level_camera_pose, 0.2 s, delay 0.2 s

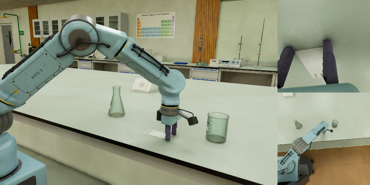R 113 309 685, 0 100 0, -51 0 -86, 49. Camera 322, 0 21 98, 100 -2 0
R528577421500600500449500414049

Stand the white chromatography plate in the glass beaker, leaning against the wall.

R530571421505600497450500413044
